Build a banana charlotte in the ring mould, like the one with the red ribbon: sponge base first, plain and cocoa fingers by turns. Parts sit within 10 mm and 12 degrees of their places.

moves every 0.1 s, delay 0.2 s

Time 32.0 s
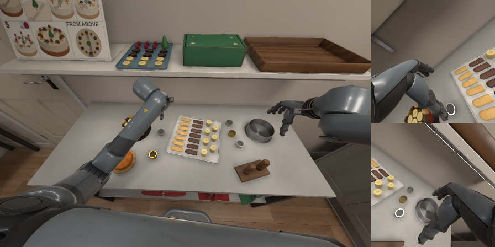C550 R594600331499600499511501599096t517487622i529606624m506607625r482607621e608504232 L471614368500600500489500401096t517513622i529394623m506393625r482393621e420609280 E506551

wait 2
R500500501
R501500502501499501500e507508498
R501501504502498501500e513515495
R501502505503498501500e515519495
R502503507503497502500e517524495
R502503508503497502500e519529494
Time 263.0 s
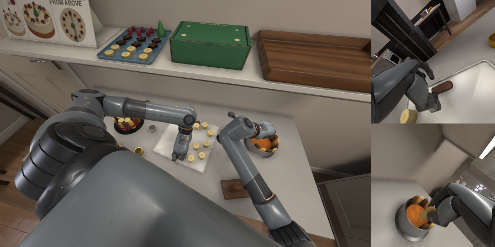C556 R586629320534594508591465520008t517534623i525560625m506558624r487541563e570617227 L491653307499600496522504597019t517478608i526429609m506457575r487460567e418579322 E530556

hold
R501504500500499503500 L500505500
R502508500499499508500 L500510499
R504514501498499514500 L499518499500499500500
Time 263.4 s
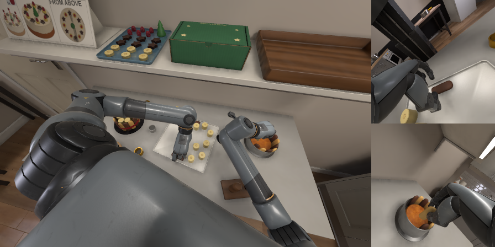C556 R586630320532594509592466521008t517534623i525560625m506558624r487541563e570617227 L491654307499600496522504598019t517478608i526429609m506457575r487460567e418579322 E530556

R505518501497498518500 L499523499
R505518500496498518500 L500518499500499500500
R504515500497499516500e504499501 L501509500501499500500
R503513500498500512500e511497500 L501504503502499499500
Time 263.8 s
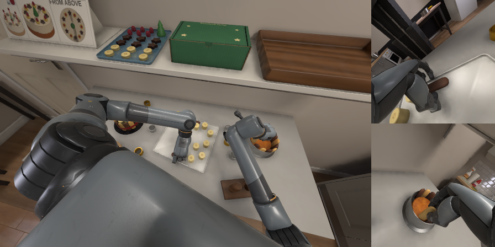C556 R587638320506600504597493524008t517534623i525560625m506558624r487541563e568618226 L491662306499600496520504598019t517478608i526429609m506457575r487460567e419583320 E530556

R503512499498500507500e508497499 L502501507503500499500
R502509499 L504500511
R500504500500500501500 L505501513499500500500
R500502500 L504501510498500501500
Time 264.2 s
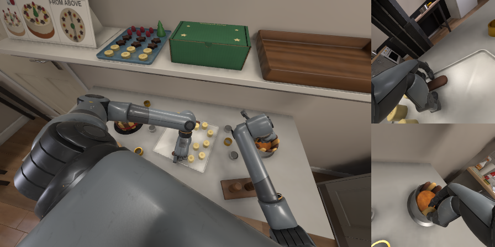C556 R588642320497600502597503524008t517534623i525560625m506558624r487541563e571617225 L492663309499600499520501598019t517478608i526429609m506457575r487460567e420583321 E530556

L503500505497500501500
R500501499 L501501501495500502500
R500501499 L499501498493500503500
R500502500 L499501498495500502500
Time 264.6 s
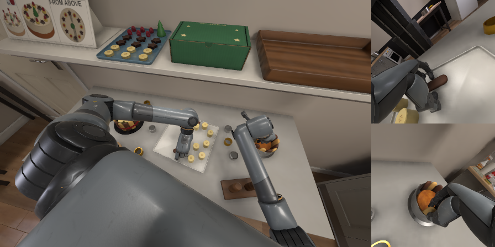C556 R588643320496600502597503524008t517534623i525560625m506558624r487541563e571617225 L493664312497600492520508598019t517478608i526429609m506457575r487460567e423584322 E530556

hold
R500501500
R500501500t499502500m500499500
R500502500
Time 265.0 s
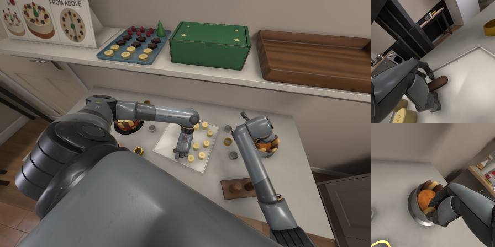C556 R588644320496600502597503524008t517534623i525560625m506558624r487541563e571617225 L493664311496599489520511597018t517478608i526429609m506457575r487460567e425585322 E530556

R500502500
R499503499500500498500
R499505499501500496500
R499506499501500496500 Lt500499500
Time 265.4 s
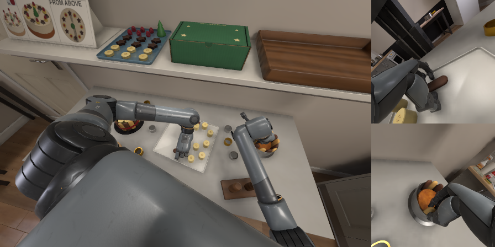C556 R588645320498600502597502524009t516534624i525559625m506558625r487541563e571618225 L493664311496599490520511597018t517478608i526429609m506457575r487460567e425585322 E530556

R499505499501500497500
R499503499
Lt501500500
hold
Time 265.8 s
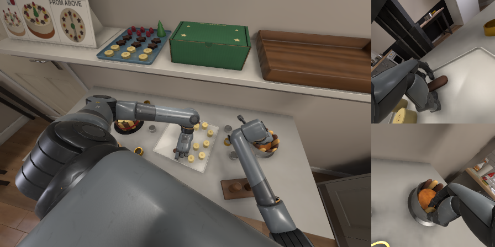C556 R588647319502600504597497524008t516534623i525559625m506558625r487541563e570618223 L493664311496599490520511597018t517478607i526429609m506457575r487460567e425585322 E530556

L500500499
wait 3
Rt501502500 L497502500506497498500t500497500i500503500
Rt500501500i500499500m500499500 L495503500511494496500t499495500i499505500
Rt500499500i500501500m500501500 L496502499508495497500i500505500
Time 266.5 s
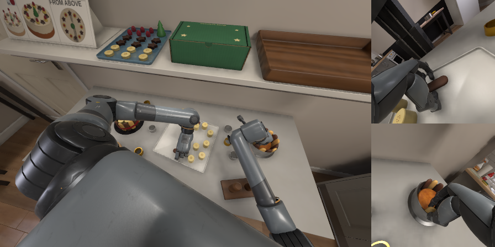C556 R588647319502600504597497524008t516534623i525560625m506559625r487541563e570618223 L493664311496599490519510598018t518477607i526430609m506457575r487460567e423585321 E530556

Ri500502500m500502500 L498501499503498498500i500505500
Rt500498500i500502500m500502500 Lt500502500i500501500
R501499500t500497500i500502500m500502500 L500501501500500500500t501501499i500501499m500500498r500500498
R500493500t500494500i500505500m500506500r500500501 Lt501499499i500502499m500500497r500500497
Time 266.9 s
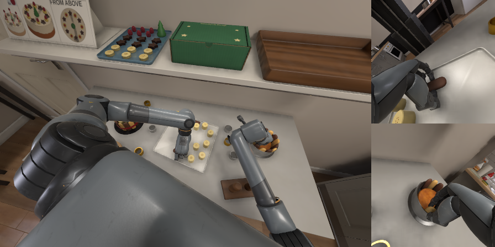C556 R588647319502600504597497524011t517533624i525562625m506560625r487541563e571618223 L491664312500600500514500599012t517474608i526435609m506457575r487460567e419583320 E530556

R500485500t500493500i501506500m500508500r500499502
R498480501500497499500m500506500r500499503 Lm500500497r500500498
R496479503499493498500 Lt500499500
R490480507498484496500 L500498500
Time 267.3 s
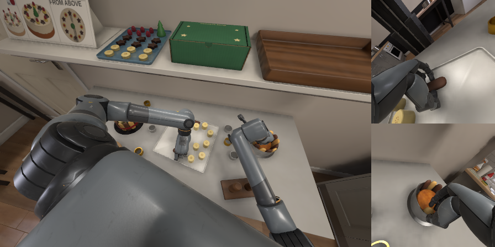C556 R587642319502600504597497526025t517526624i525568625m506568625r487540565e571618224 L491664312500600500514500599012t517474607i526435608m506457572r487460564e419583320 E530556

R484481511498475494500r500500501e517494499 L500495500r500499499
R480480512499469493500e521493497 L500486500
R479478512500467492500e521492496 L501477500
R478478512501466492500e521491496 L503478500501497502500
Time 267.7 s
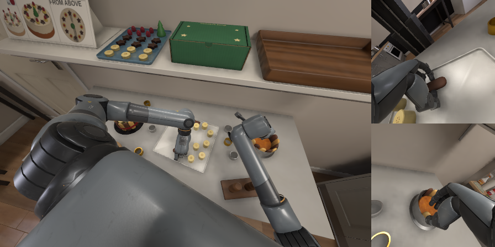C556 R583634323509600503585491551027t517525624i525568625m506569625r487540566e577615224 L491663311500600500514500599012t517474607i526435609m506457570r487459562e418582320 E530556

R478477513502465493500 L508483502502493504500
R479478512502466493500 L519487506504484508500
R479478512503466493500 L529488509505476513500
R480479512505467494500 L535489512505471516500
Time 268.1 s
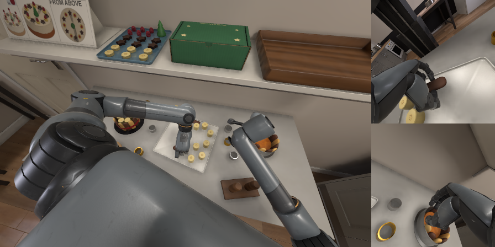C556 R572623329518597513541481589027t517525624i525568625m506569625r487540567e587611223 L495653313494600503502497600012t517474607i526435609m506457570r487459562e420580323 E530556

R483481511505470496500 L537488513504469518500
R489487507504480497500 L537488513502469518500e536503513
R494492504502489499500 L537488514500469518500
R497497502501495500500 L536488515498468518500
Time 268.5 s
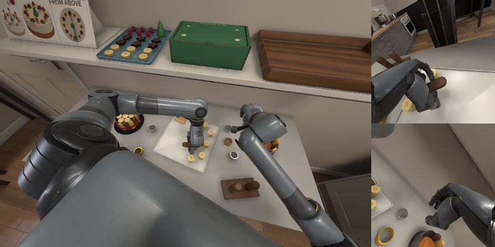C556 R565615334518595527499473596027t517525624i525568625m506569625r487540567e594606222 L510648318467594500460486591012t517474607i526435609m506457570r487459562e434583328 E530556

L536488515496468518500
R500500500 L535488516494469517500
L535488516492469516500
L534489516490468515500
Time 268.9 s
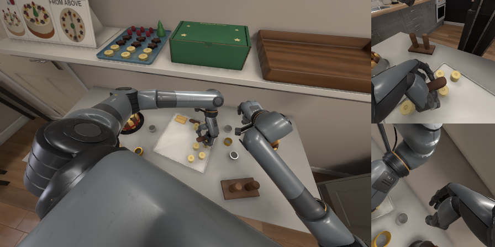C556 R564614334517594528495472596027t517525624i525568625m506569625r487540567e595605221 L523643323449583478431476568012t517474607i526435609m506457570r487459562e450583330 E530556

L533489516488468514500
L532489517486468512500
L531490516485469510500
L531490516485469508500
